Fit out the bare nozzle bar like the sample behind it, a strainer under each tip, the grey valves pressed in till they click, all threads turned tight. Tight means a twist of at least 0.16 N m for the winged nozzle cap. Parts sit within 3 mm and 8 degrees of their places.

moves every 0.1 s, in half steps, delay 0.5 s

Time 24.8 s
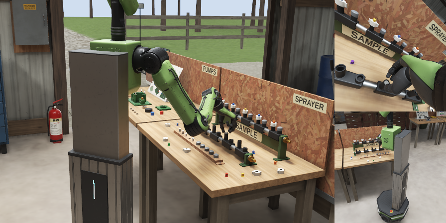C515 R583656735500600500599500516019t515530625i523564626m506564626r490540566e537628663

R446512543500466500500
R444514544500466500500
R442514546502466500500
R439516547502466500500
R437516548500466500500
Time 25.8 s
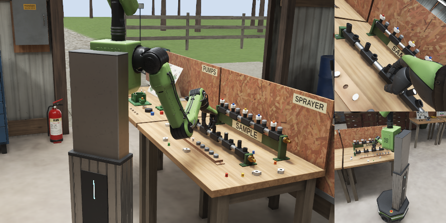C515 R558660755500600500574500567020t515529625i523564626m506565625r490540566e517637673

R442530546502474500500
R459530531502482500500
R477526517500490500500
R490516506
hold
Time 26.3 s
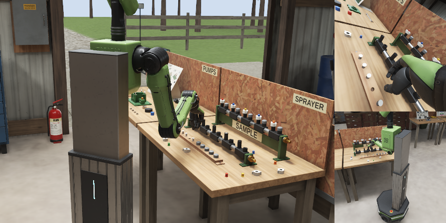C515 R540665769500600500550500587020t515529625i523564626m506565625r490540566e503639683

hold
hold
hold
R495506505500498500500
R492512508
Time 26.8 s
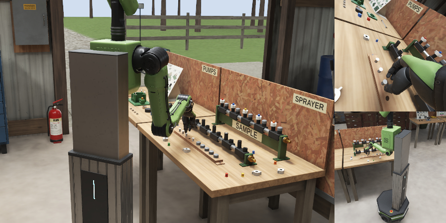C515 R533671775500600500539500592020t515529625i523564626m506565625r490540566e498639686

R494520507500498500500
R497524503
R500522500
R500514500
R500508500
hold
